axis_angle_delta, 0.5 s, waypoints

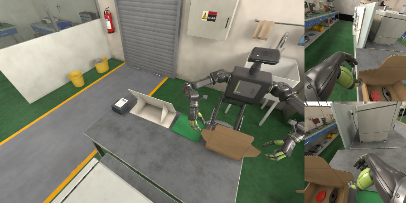R 604 -233 1017, 16 68 -71, 98 -22 0, 46, tips 15 16 124, 21 77 125, 4 78 125, -12 78 122, -28 80 109. L 609 149 1021, 14 -69 -71, -98 -20 -1, 46, tips 15 -16 124, 24 -78 125, 6 -77 125, -10 -40 66, -21 -39 59. Base. Camera 1277 -226 1825, -63 -37 -69, -48 88 -3

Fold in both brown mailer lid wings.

right position: 0.8 3.0 -3.5; rotation: 0.95 0.27 0.17 0.5; gripper: 2.9; thumb: 0.0 0.8 0.0; index: 0.0 -0.8 0.0; middle: 0.0 -1.0 0.0; ring: 0.0 -1.0 0.0; little: 0.0 -1.2 0.0
left position: 0.4 -3.5 -4.1; rotation: 0.14 0.64 -0.76 0.2; gripper: 2.8; thumb: 0.0 -0.9 0.0; index: 0.0 1.0 0.0; middle: 0.0 1.0 0.0; ring: 0.0 0.0 0.0; little: 0.0 0.0 0.0
